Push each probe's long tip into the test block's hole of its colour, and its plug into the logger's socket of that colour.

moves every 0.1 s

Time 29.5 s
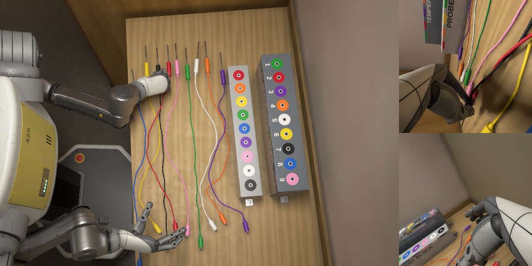C576 R474812265556551566576500435104t509490633i525612635m507613635r489613631e346816228 L462852390494572570400501490002t516463635i517437636m507452571r489455562e357818372

L522467472487495494500t502485495m500499497r500499498e530510497
L526468468484494493500t502483494i503516494e537512497
L528470466483494493500t502485495i503515494r500498499e541511496
L529471465483494493500t502484495i503517494e545509499
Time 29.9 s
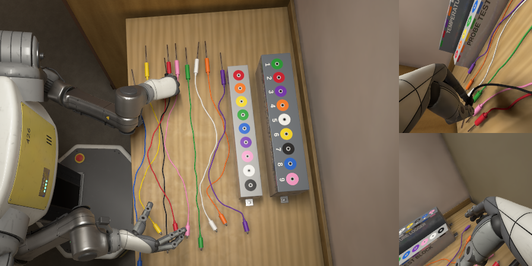C576 R474812265556551566576500435104t509490633i525612635m507613635r489613631e346816228 L473840377497585553402507482002t516463635i517437636m507451568r489454560e371822371

L529472465483494492500t501485496i502515495e546507500
L528474465483493492500t502485495e546506498
L528475464483493492500t502484495i503517494e546504496
L529475464483494492500t502485495i503515494e546501496
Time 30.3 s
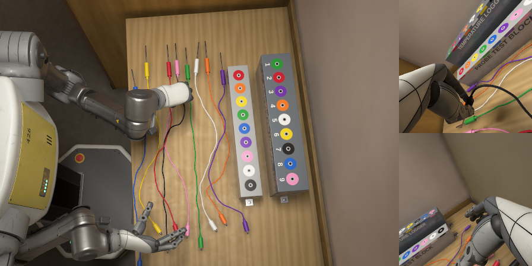C576 R474812265556551566576500435104t509490633i525612635m507613635r489613631e346816228 L485830361503595531405513470002t516462635i517437636m507451568r489453560e390824370

L529476464483494492500t502483494i503518493e543500491
L529477464483494493500t502480493i502521492e536500478
L528477464483494493500t503477491i503523490e534498478
L528477463483494492500t503474490i505526489e533497482
